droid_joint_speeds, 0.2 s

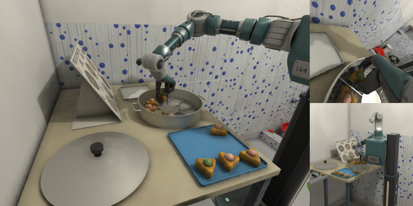R joints 102 55 -128 86 -84 102 2, 447 -401 845, 0 -8 -100, -89 -45 3, 41, tips 15 17 124, 23 74 125, 6 73 125, -10 41 61, -21 40 55. Torso joints 649. Base. Camera 787 320 1194, -34 -83 -45, -93 37 3

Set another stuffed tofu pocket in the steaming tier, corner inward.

[-0.08, 0.00, -0.01, -0.01, -0.03, -0.08, 0.01, 0.72, 0.000, 0.000, 0.000, 0.000, 0.000, 0.000, 0.000, 0.000, 0.000, 0.000, 0.000, 0.000, 0.000, 0.000, 0.000, 0.000, 0.000, 0.000, 0.00]
